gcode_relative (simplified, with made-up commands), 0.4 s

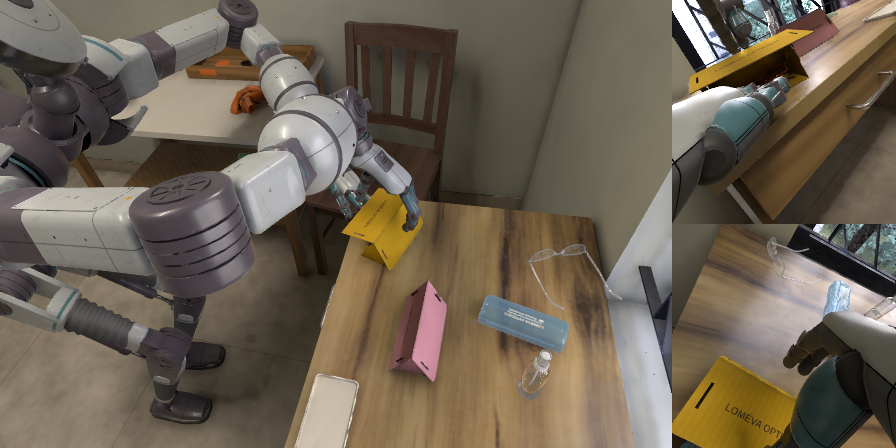R 754 49 856, -13 8 -99, 86 -48 -15, 107, tips 22 -5 153, 30 121 155, 6 124 154. L 655 158 706, 7 -33 -94, -71 65 -28, 35, tips 73 -128 91, 37 -178 119, 6 -190 125. Base. Camera 766 -667 1548, -12 69 -71, 99 8 -10

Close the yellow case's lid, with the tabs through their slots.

T1 G91 G1 X8.6 Y-5.7 Z0.4 A-0.5 B-0.9 C0.1 S90.4
T1 M100 (thumb) -0.1 6.8 0.2
T1 M100 (index) 0.0 -6.5 0.3
T1 M100 (middle) 0.1 -8.0 0.3
T2 G91 G1 X0.0 Y0.0 Z0.0 A0.0 B0.0 C0.0 S20.2
